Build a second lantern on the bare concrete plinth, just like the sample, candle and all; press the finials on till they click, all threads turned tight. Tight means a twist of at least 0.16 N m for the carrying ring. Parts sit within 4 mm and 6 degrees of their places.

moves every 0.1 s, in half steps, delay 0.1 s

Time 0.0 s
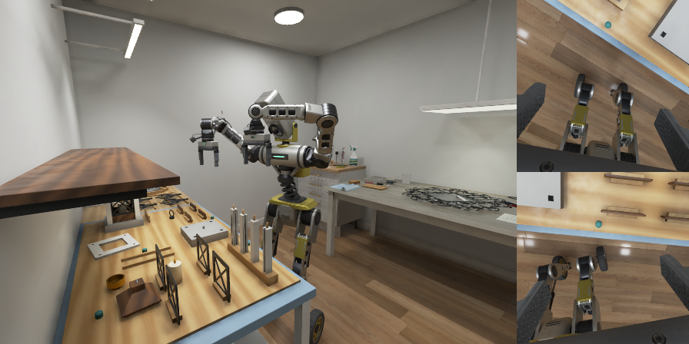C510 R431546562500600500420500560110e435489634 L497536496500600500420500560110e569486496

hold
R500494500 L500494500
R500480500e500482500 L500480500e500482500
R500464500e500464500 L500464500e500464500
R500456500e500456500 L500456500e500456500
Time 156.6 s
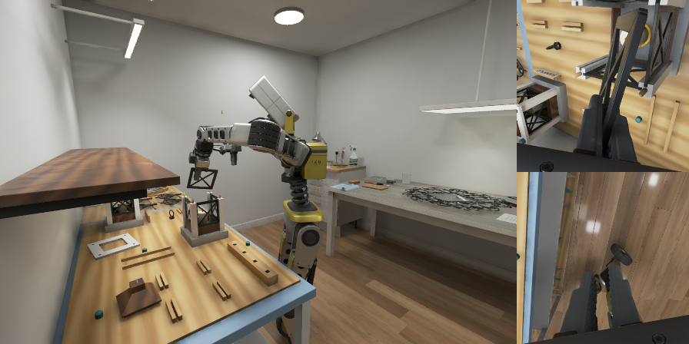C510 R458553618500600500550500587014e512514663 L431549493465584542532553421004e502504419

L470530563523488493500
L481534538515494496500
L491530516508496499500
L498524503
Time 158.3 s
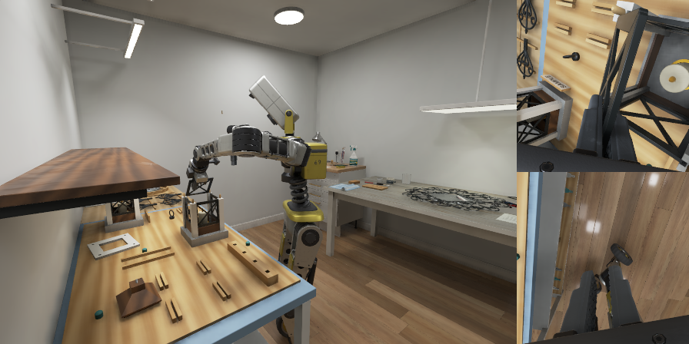C510 R458553618500600500550500587014e512514663 L425563508464577553543564437004e491508425

L496502505488500493500
L494498508478500486500
L492496511469500479500
L488496516462500474500
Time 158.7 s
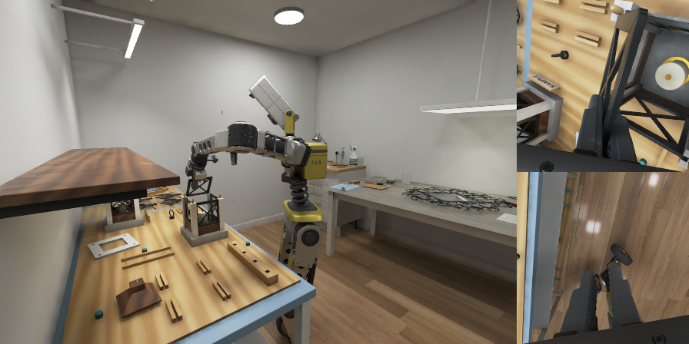C510 R458553618500600500550500587014e512514663 L424563509470585544548553430004e487506429

L487498518458500473500
L485502519456500472500
L488504519458500473500
L491506516466500479500
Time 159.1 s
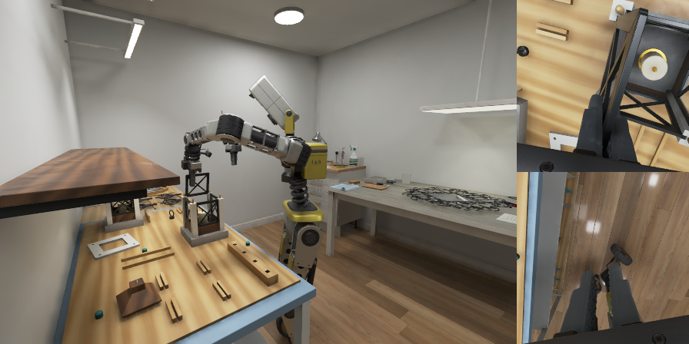C510 R458553618500600500550500587014e512514663 L421562513490598515555518418004e475498449

L493504512475500483500
hold
L499500502497500498500
hold
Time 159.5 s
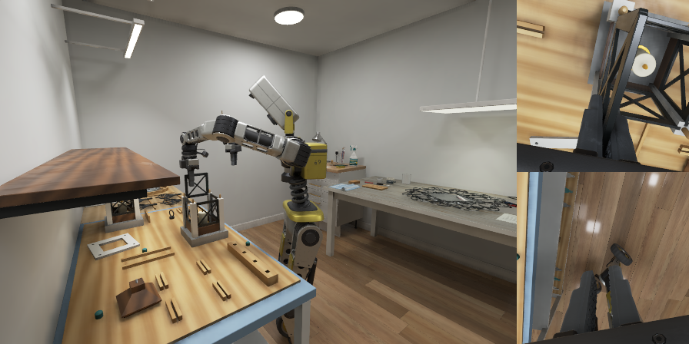C510 R458553618500600500550500587014e512514663 L420563515500600500556500417004e470498464

hold
L500514503
L500530500
L500552500e495514504
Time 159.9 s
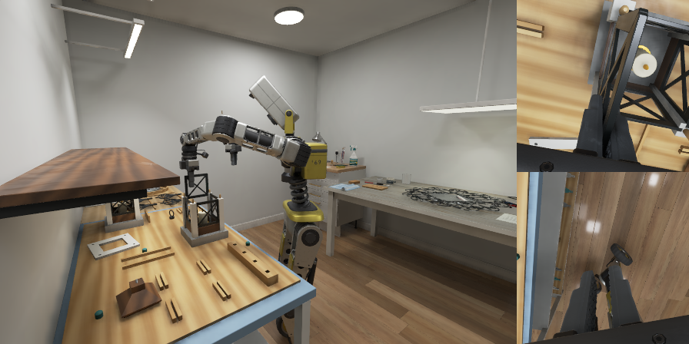C510 R458553618500600500550500587014e512514663 L420565515500600500556500417004e470499464

L500568500e492524504
L502574501
L500570500
L498558499
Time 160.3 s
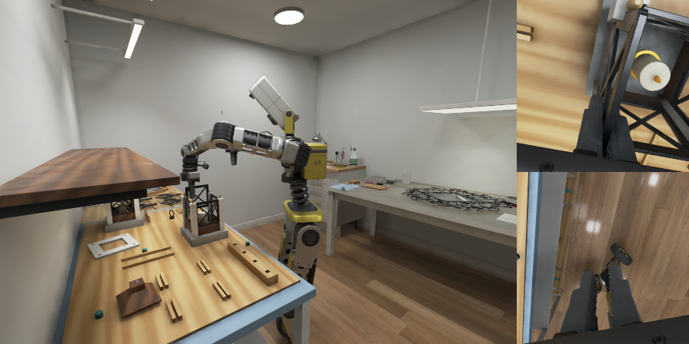C510 R458553618500600500550500587014e512514663 L420579515500600500556500417004e468504465

L498544499
L500528500
L500518500
L500510500
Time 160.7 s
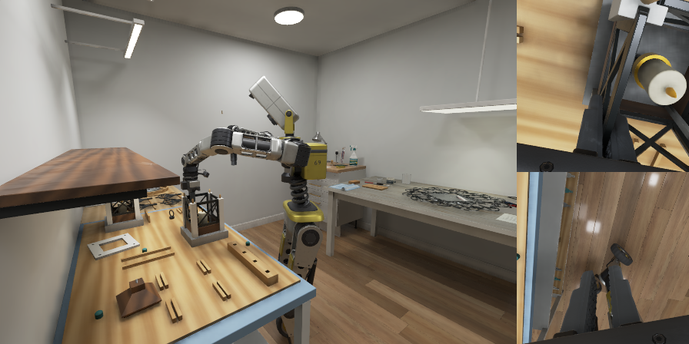C510 R458553618500600500550500587014e512514663 L419588515500600500556500417004e466509466

hold
hold
L500500500500500500516
hold
hold
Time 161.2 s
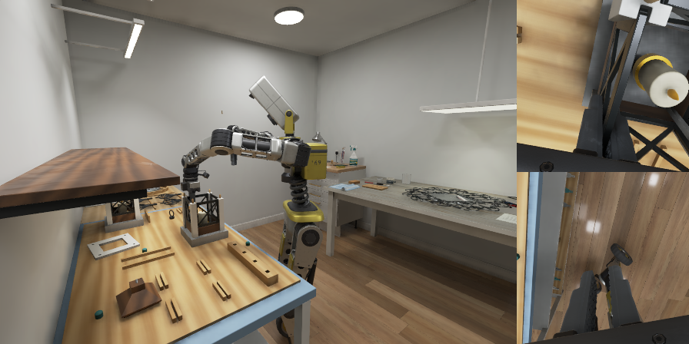C510 R458553618500600500550500587014e512514663 L419589515500600500556500417006e466510466

hold
hold
hold
L500488500
L500470500
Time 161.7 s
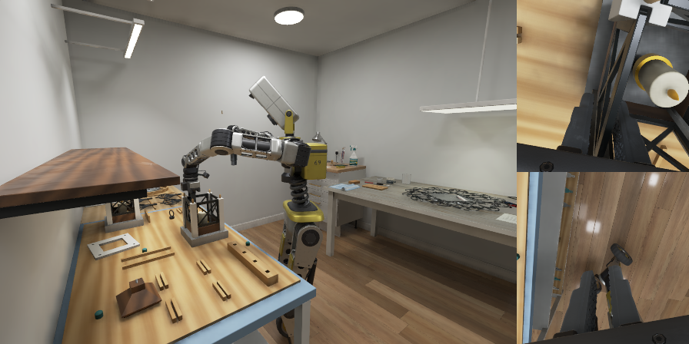C510 R458553618500600500550500587014e512514663 L420589515500600500556500417020e466510466

L500448500
L500432500
L500424500
L501424498
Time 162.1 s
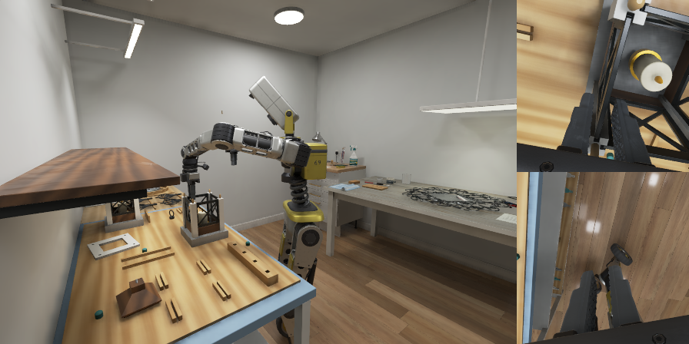C510 R458553618500600500550500587014e512514663 L419576515500600500556500417020e468505465

L500430500
L500442500
L500460503
L500476500
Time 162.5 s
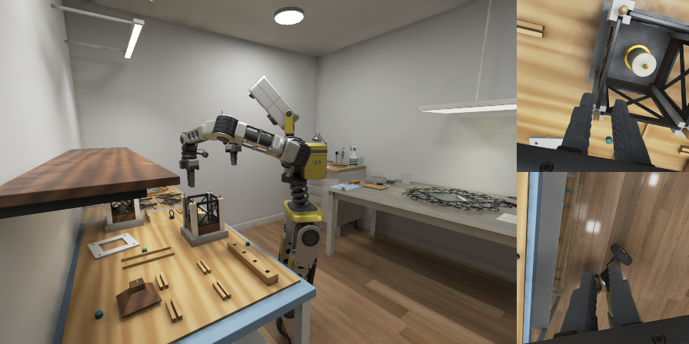C510 R458553618500600500550500587014e512514663 L420562515500600500556500417020e470498464

L500490500
hold
hold
hold
B500500494
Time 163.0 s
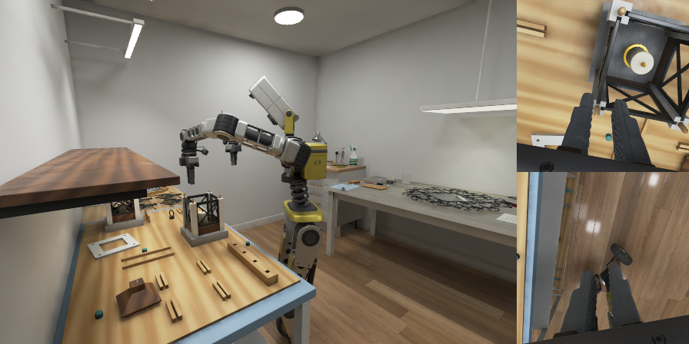C510 R458553618500600500550500587014e512514663 L420560515500600500556500417020e470497465

B500500484
B500500473
L500500503 B500500462
R502500501 B500500451
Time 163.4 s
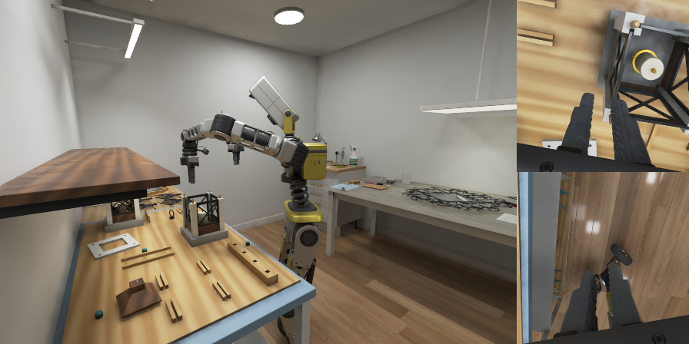C510 R463553623500600500555500584014e518514665 L418560523500600500551500414020e467497468

B500500443
R502500501 L500500503 B500500436
R502500501 B500500430
B500500426
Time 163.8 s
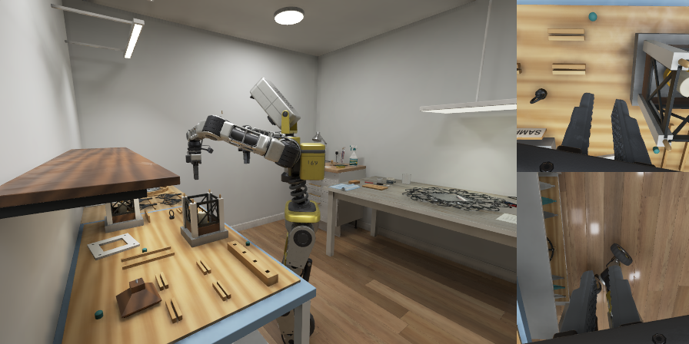C510 R480553637500600500569500572014e540515668 L418560547500600500534500406020e457497483

B500500424
B500500423
B500500424
B500500427
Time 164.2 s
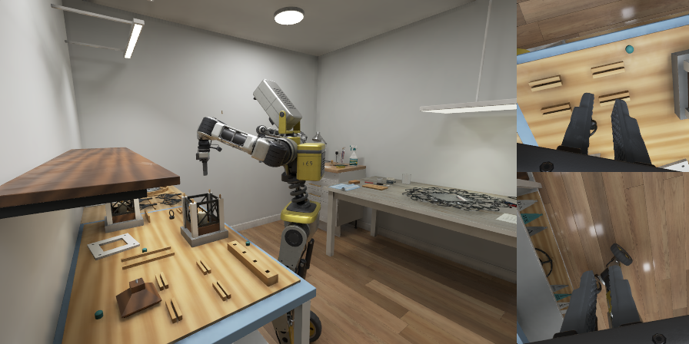C510 R506553650500600500584500554014e570515666 L424560576500600500512500401020e446497505

B500500431
R500500500 B500500438
B500500445
B500500454
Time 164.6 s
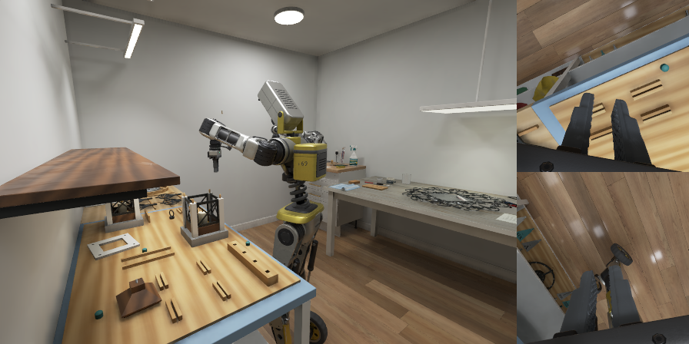C510 R529553656500600500593500536014e597515658 L434560600500600500491500400020e442497527

L498500499 B500500464
R498500499 B500500475
B500500486
R496500499 L498500496
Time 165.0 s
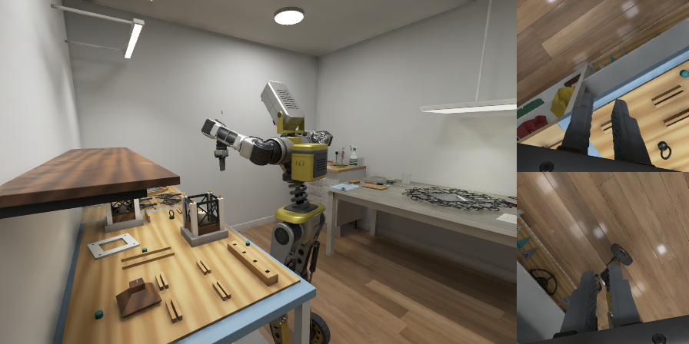C510 R541553657500600500596500526014e611515651 L441560611500600500481500402020e441497539

R497500500
hold
hold
hold
